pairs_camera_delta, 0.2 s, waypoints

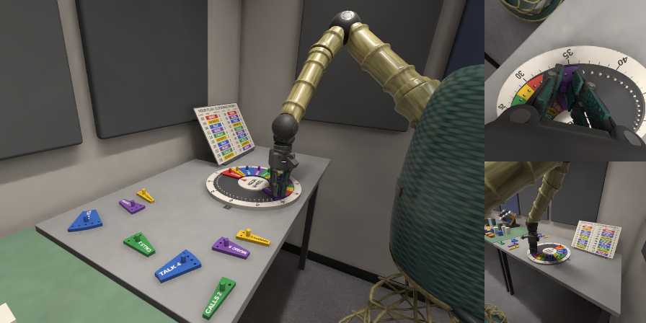R 132 102 875, -5 94 33, -99 0 -13, 19. Camera 417, 5 -94 -33

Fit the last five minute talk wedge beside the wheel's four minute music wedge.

position x=+1 y=-9 z=-4
